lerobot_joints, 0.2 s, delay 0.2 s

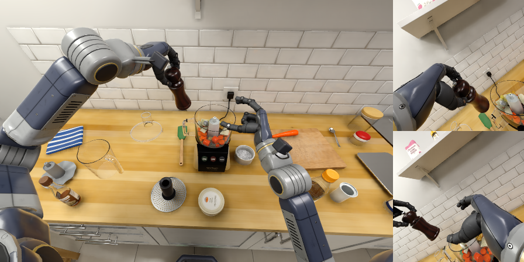R joints 83 15 -92 126 17 -27 71, 500 -95 341, 59 80 -11, 77 -52 36, 80, tips 15 -1 124, 23 94 126, 7 94 125, -10 40 66, -21 39 60. L joints 41 85 -55 106 53 -70 43, 568 95 429, 45 -26 -85, -83 23 -51, 42, tips 15 -16 124, 24 -73 125, 7 -72 125, -10 -43 56, -22 -42 51. Torso joints 693. Base. Head 2 46. Camera 114 3 656, 69 2 -72, 4 -100 0
{"right_j1.pos": 82.7, "right_j2.pos": 15.3, "right_j3.pos": -91.7, "right_j4.pos": 126.4, "right_j5.pos": 16.7, "right_j6.pos": -27.0, "right_j7.pos": 70.8, "right_grip.pos": 83, "right_thumb_x.pos": 14.9, "right_thumb_y.pos": -0.8, "right_thumb_z.pos": 124.4, "right_index_x.pos": 23.5, "right_index_y.pos": 93.6, "right_index_z.pos": 125.7, "right_middle_x.pos": 6.6, "right_middle_y.pos": 94.1, "right_middle_z.pos": 125.2, "right_ring_x.pos": -9.8, "right_ring_y.pos": 39.9, "right_ring_z.pos": 65.9, "right_little_x.pos": -21.1, "right_little_y.pos": 38.6, "right_little_z.pos": 59.6, "left_j1.pos": 41.2, "left_j2.pos": 84.9, "left_j3.pos": -54.8, "left_j4.pos": 105.5, "left_j5.pos": 53.2, "left_j6.pos": -70.0, "left_j7.pos": 42.8, "left_grip.pos": 43, "left_thumb_x.pos": 15.2, "left_thumb_y.pos": -16.2, "left_thumb_z.pos": 124.4, "left_index_x.pos": 24.0, "left_index_y.pos": -73.4, "left_index_z.pos": 125.3, "left_middle_x.pos": 6.6, "left_middle_y.pos": -72.4, "left_middle_z.pos": 125.3, "left_ring_x.pos": -9.8, "left_ring_y.pos": -43.1, "left_ring_z.pos": 55.5, "left_little_x.pos": -22.0, "left_little_y.pos": -41.9, "left_little_z.pos": 50.9, "t1.pos": 693.4, "forward.pos": 0.0, "left.pos": 0.0, "turn_left.pos": 0.0, "pan.pos": 2.0, "tilt.pos": 46.1}

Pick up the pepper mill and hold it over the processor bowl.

{"right_j1.pos": 82.8, "right_j2.pos": 15.3, "right_j3.pos": -91.8, "right_j4.pos": 126.5, "right_j5.pos": 16.7, "right_j6.pos": -27.1, "right_j7.pos": 70.8, "right_grip.pos": 83, "right_thumb_x.pos": 14.9, "right_thumb_y.pos": -0.9, "right_thumb_z.pos": 124.3, "right_index_x.pos": 23.5, "right_index_y.pos": 93.8, "right_index_z.pos": 125.7, "right_middle_x.pos": 6.6, "right_middle_y.pos": 94.3, "right_middle_z.pos": 125.2, "right_ring_x.pos": -9.9, "right_ring_y.pos": 39.8, "right_ring_z.pos": 65.9, "right_little_x.pos": -21.1, "right_little_y.pos": 39.1, "right_little_z.pos": 59.0, "left_j1.pos": 33.5, "left_j2.pos": 81.7, "left_j3.pos": -59.2, "left_j4.pos": 110.8, "left_j5.pos": 45.6, "left_j6.pos": -66.3, "left_j7.pos": 49.6, "left_grip.pos": 28, "left_thumb_x.pos": 17.0, "left_thumb_y.pos": -38.6, "left_thumb_z.pos": 120.4, "left_index_x.pos": 22.9, "left_index_y.pos": -61.8, "left_index_z.pos": 123.5, "left_middle_x.pos": 6.3, "left_middle_y.pos": -62.0, "left_middle_z.pos": 122.2, "left_ring_x.pos": -9.8, "left_ring_y.pos": -43.3, "left_ring_z.pos": 55.1, "left_little_x.pos": -21.6, "left_little_y.pos": -42.0, "left_little_z.pos": 51.1, "t1.pos": 693.6, "forward.pos": 0.0, "left.pos": -0.1, "turn_left.pos": 0.0, "pan.pos": 2.1, "tilt.pos": 46.1}
